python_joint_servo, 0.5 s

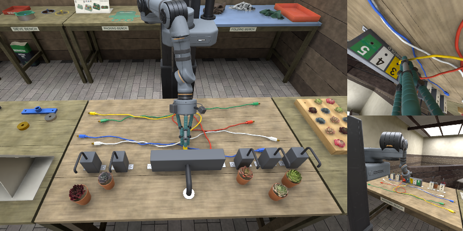R joints 85 -108 77 83 -141 23 -120, 620 -1 53, 60 0 -80, -80 0 -60, 13. Torso joints 910. Base. Camera 1082 -66 719, -69 2 -72, 3 100 0
arm.servo_j([1.478, -1.880, 1.345, 1.448, -2.464, 0.398, -2.086])
arm.gripper.move(0.013)
torso.move(0.910)
base.move(0.000, 0.000, 0.000)

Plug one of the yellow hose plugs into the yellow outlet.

arm.servo_j([1.467, -1.866, 1.348, 1.437, -2.465, 0.388, -2.090])
arm.gripper.move(0.000)
